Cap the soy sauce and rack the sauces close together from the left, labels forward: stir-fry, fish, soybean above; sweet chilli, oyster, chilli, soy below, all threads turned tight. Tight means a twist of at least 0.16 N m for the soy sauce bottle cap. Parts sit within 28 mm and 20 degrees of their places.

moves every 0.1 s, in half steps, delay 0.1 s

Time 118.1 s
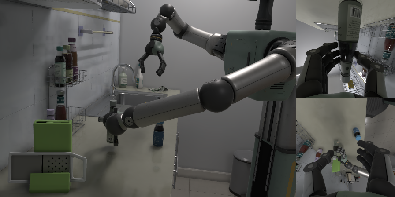C513 R507542589490594467596500472060t500460645i523538647m500537646r477538647e550491674 L469591541485521597401499485035t500530645i523474646m500478647r477483646e555541454

L510524501
L506516501498498500500i500516495r500509497
L502510498
L504506499
L504502499
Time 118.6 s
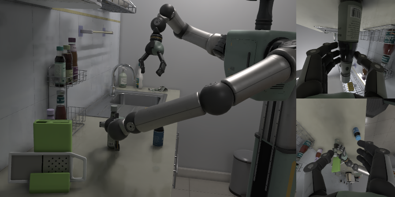C513 R507542589490594467596500472060t500460645i523538647m500537646r477538647e550491674 L470595541484522596401499484035t500530645i523474646m500478647r477483646e555543455

hold
R502498498
hold
Lt500479494i500512497m500514496r500507498
Lt500493498i500504499m500505499r500502499
Lt500501500i500499500m500499500r500499500
L505500497
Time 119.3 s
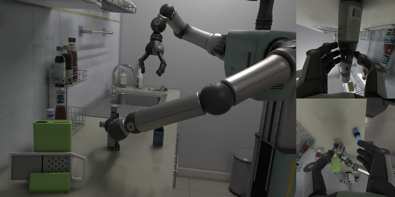C513 R507542589490594467596500472060t500460645i523538647m500537646r477538647e550491674 L470595541484522596401499484037t500532645i523473646m500477647r477482646e555543455

L503498496i500499500m500499500r500499500
L502496498t500501500i500499500
L504496499t500502500i500497500m500497500r500497500
L505494493t500507500i500493500m500491499r500491500
L505494482t500512500i500491500m500486499r500484500
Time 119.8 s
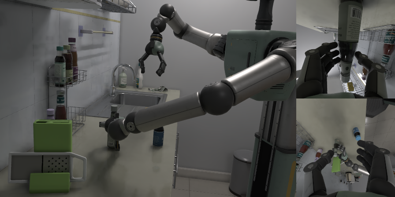C513 R507542589490594466596500472060t500460645i523538647m500537646r477538647e550491674 L470595541484523596401499484044t500535645i523469646m500473647r477478646e555542454

L507494467t500509500r500484500
L509494453t500504500m500493500
L510492443
L511492441t500498500
L511494451t500497500
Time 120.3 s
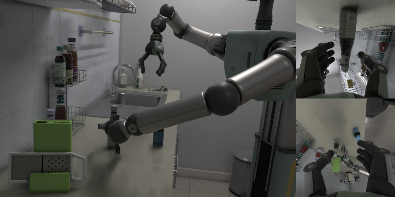C513 R507542589490594467596500473060t500460645i523538647m500537646r477538647e550491674 L472594528484523596401499484062t500542645i523463646m500462647r477463646e558541447

L509496467
L505496482
Lt500499500
hold
hold
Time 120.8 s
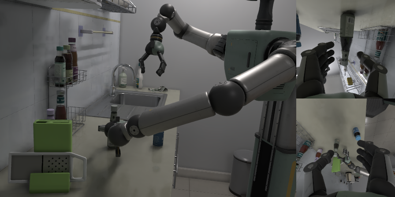C513 R507542589490594467596500472060t500460645i523538647m500537646r477538647e550491674 L472593524484522596401499484060t500540645i523463646m500462647r477462646e559540445

R497510490493500503500t500499500i500502500m500503500r500502500 L512488486498498500500
R491524480487502506500t500495500i500505500m500506500r500506500 L523474467494494497500
R480544469475502508500t500492500i500509500m500509500r500509500 L537456441491488493500
R470560455464502511500t500489500i500511500m500511500r500511500 L550440422487486490500e560436410
R461572450458504514500t500489500i500510500m500510500r500510500 L557430411486482488500e576428406
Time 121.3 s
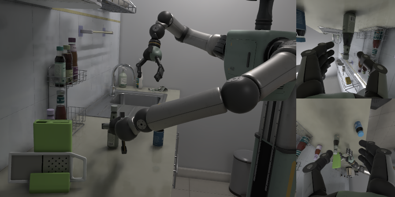C513 R502551582485586451596500472074t500454645i523546647m500546646r477545647e554499678 L479585513478530593403502476060t500540645i523463646m500462647r477462646e569531430

R453582447453504515500 L560424406486478488500e590430412
R447586448453504515500 L564426406488474486500e600438422
R445586449456506514500t500498500 L562424408488470486500
R444588451456510514500e476540486 L562426406490468486500
R446586454457514516500 L562426408492466487500
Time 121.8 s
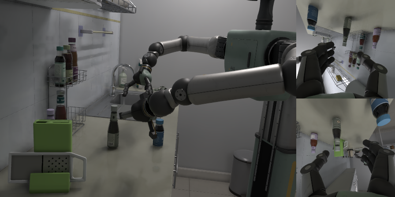C513 R487573567474557422594499467088t500446645i523552647m500552646r477552647e554511679 L495566488459544580413509451060t500540645i523463646m500462647r477462646e598514409

R453582459459516518500 L564426406494462487500
R462574466463518519500 L564426408495462491500
R475554478471516516500 L561430412497462493500
R486536488482512512500 L554436421499462496500
R495516495491506507500 L541452439498470498500
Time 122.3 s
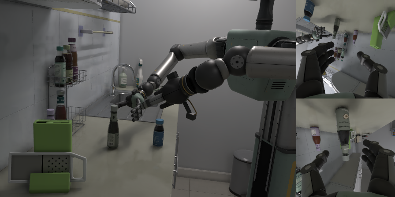C513 R477589559457529414590500455088t500446645i523552647m500552646r477552647e546525672 L510548463437551559438513423060t500540645i523463646m500462647r477462646e631509403

R500504498 L528468462500480498500
L513484482500490498500
hold
hold
hold
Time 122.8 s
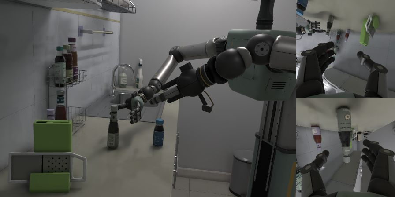C513 R477590558456527414589501455088t500446645i523552647m500552646r477552647e545526671 L514544457433552553446514417060t500540645i523463646m500462647r477462646e637509404

hold
hold
R502498502
L501498504
R502498502
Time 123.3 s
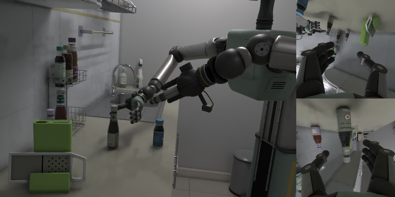C513 R477589558456527414589501455088t500446645i523552647m500552646r477552647e545526671 L514544458433552553446514417060t500540645i523463646m500462647r477462646e637509404

L504498503
hold
hold
R494502485t500505500i500498500m500496500r500497500
R483506465t500508500i500494500m500493500r500494500
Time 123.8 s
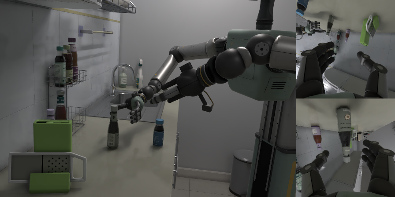C513 R476590557456527414589501455087t500447645i523552647m500552646r477552647e545527670 L514544458433552553446514417060t500540645i523463646m500462647r477462646e637509404

R472510443498502498500t500511500i500491500m500489500r500490500e454518453
R467512435t500510500i500489500m500488500r500489500e450518444
R474508446i500489500m500488500r500488500
R487504468t500505500i500489500m500488500r500488500
R496500487t500505500i500488500m500488500r500488500
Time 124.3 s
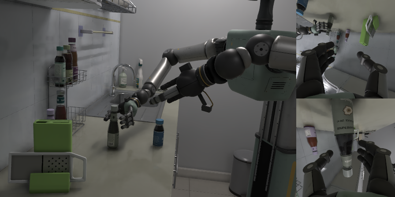C513 R469592543456527414589499454060t500458645i523538647m500535646r477536647e535531660 L514544458433552553446514417060t500540645i523463646m500462647r477462646e637509404

Rt500507500i500488500m500488500r500488500
R502498502t500510500i500488500m500488500r500488500
Rt500511500i500488500m500488500r500488500
Rt500512500i500500499m500490500r500489500
Rt500512500m500495500r500494500
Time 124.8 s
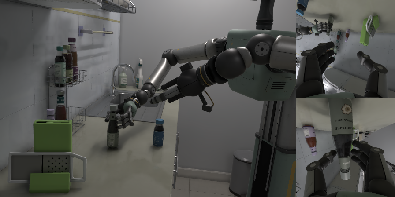C513 R469592543456527414589499454034t500468645i523525648m500520647r477519647e535531659 L514544458433552553446514417060t500540645i523463646m500462647r477462646e638509404

Rt500504499i500494498m500497499r500498499
Rt500513496i500485497m500490496r500495497
Rt500522491i500479495m500483493r500489495
Rt500526489m500482493r500488495
R502498502t500527489i500480494m500482493
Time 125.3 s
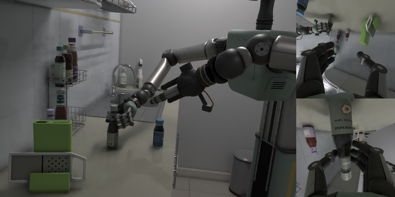C513 R469592543456527415589499454031t500471645i523524647m500520646r477515645e535531659 L514544458433552553446514417060t500540645i523463646m500462647r477462646e638509404

R502490502m500482494r500490497
R501480504t500526490
R494462511497504506500
R487450522496510512500
R476448541497516518500
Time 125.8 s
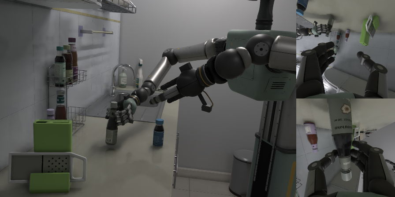C513 R467586545452525416587502451031t500472644i523524647m500520647r477514645e536529662 L514544458433552553446514417060t500540645i523463646m500462647r477462646e638509404

R465452558496522526500
R455454570495526532500
R451458576495530534500e514508512
R448460579495532536500e508512503
R451462576495530536500
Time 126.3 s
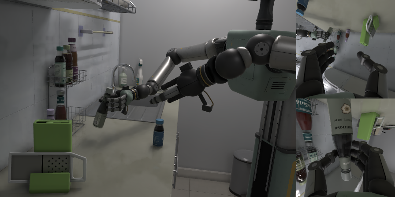C513 R454574564428505430569522431031t500472644i523524647m500520647r477514645e542530667 L514544458433552553446514417060t500540645i523463646m500462647r477462646e638509404

R453464570495530534500 L502498500
R460466563496526530500
R471474546497520522500
R479480531498514516500
R492490513
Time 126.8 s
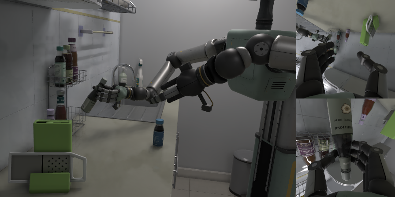C513 R444567579417485447547533418031t500472644i523524647m500520647r477514646e542535665 L514544458433552553446514417060t500540645i523463646m500462647r477462646e637509404

R499494504
hold
R504496501500500502500
hold
hold
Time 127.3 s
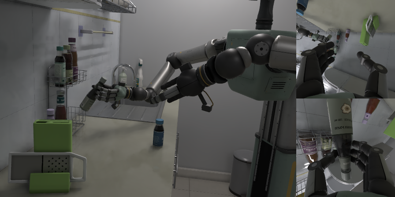C513 R444567580417484447546533418031t500472644i523524647m500520647r477514646e542535665 L514544458433552553446514417060t500540645i523463646m500462647r477462646e638509404

R490498501500500502500
R477498503499500504500
R459500504501500508500
R447504506503500510500e471516461
R443508506501500508500e468520455
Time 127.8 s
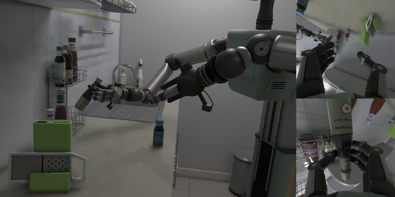C513 R435568580417480447544536418030t500472644i523524647m500520647r477514646e538538660 L514544458433552553446514417060t500540645i523463646m500462647r477462646e637509404

R447514504499500506500
R459522504500500502500
R471532504500500498500
R475536504501502496500
R475538502499502494500
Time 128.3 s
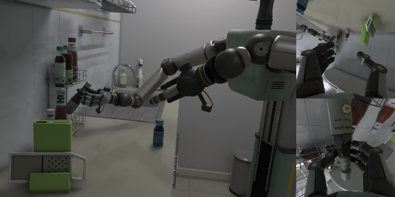C513 R423575581418480447544536418030t500472644i523524647m500520647r477514646e534544650 L514544458433552553446514417060t500540645i523463646m500462647r477462646e638509404

R475536502499500490500
R477534503500500488500
R479526503499502482500m500481493
R480518501498502473500
R477504503497500467500
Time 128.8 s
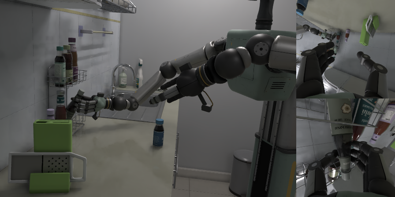C513 R416585581415493448549527417030t500472644i523524647m500520647r477514646e532546647 L514544458433552553446514417060t500540645i523463646m500462647r477462646e638509404

R477500503497500465500
R480496501497500465500e486454510
R480492501497500465500
R479488503497500465500
R482492501497500467500
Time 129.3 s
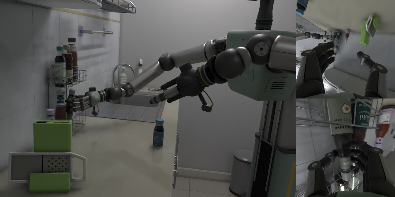C513 R410585582417519447555507417030t500472644i523524647m500520647r477514646e529534651 L514544458433552553446514417060t500540645i523463646m500462647r477462646e638509404

R486496502498500475500
R492500503498500486500
R498508502501500492500
R500510502
R502508500
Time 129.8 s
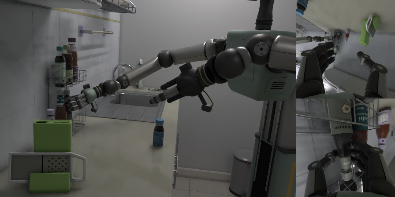C513 R407587582420530447555499416030t500472644i523524647m500520647r477514646e528532649 L514544458433552553446514417060t500540645i523463646m500462647r477462646e638509404

R502506498
hold
hold
R504498503
hold
